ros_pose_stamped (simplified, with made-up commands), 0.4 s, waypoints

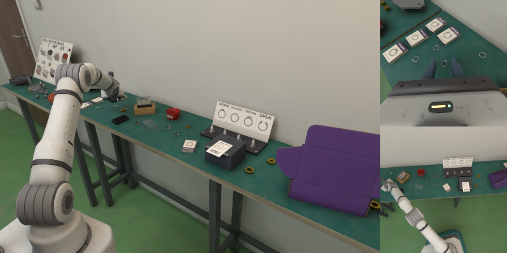R 789 406 854, 57 50 -65, 66 -75 0, 38. Base. Camera -222 -592 1442, 77 41 -50, 45 -89 -3
pose: {position: {x: 0.7894, y: 0.4058, z: 0.8543}, orientation: {x: -0.850, y: -0.323, z: -0.389, w: 0.147}}
gripper: {position: 0.0376}
base: {forward: 0.0000, left: 0.0000, turn_left: 0.000}

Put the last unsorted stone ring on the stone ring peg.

pose: {position: {x: 0.7917, y: 0.4085, z: 0.8450}, orientation: {x: -0.852, y: -0.322, z: -0.385, w: 0.147}}
